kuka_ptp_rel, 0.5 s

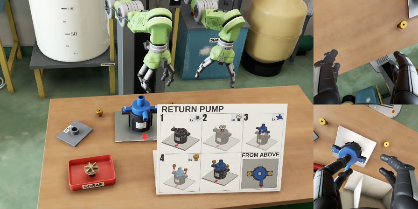R joints -3 9 84 25 71 -160 -29, 562 -176 1045, 0 0 -100, -21 98 0, 68, tips 19 -42 146, 18 42 147, -18 42 146, -18 -42 146. L joints -9 -8 84 40 68 -149 128, 521 102 986, 2 -11 -99, -57 -82 8, 126, tips 18 74 147, 18 -74 147, -18 -74 147, -18 74 147. Torso joints 725. Base. Camera 1516 -556 1833, -70 29 -65, 33 94 5

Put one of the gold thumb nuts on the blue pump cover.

R: PTP_REL {A1 -10.93, A2 -8.38, A3 -1.24, A4 5.51, A5 -10.33, A6 11.54, A7 -46.22}
R: GRIP(68.9)
L: PTP_REL {A1 0.01, A2 -0.26, A3 2.82, A4 -2.99, A5 -0.83, A6 1.00, A7 -0.87}
SET_torso({t1 -5.6})
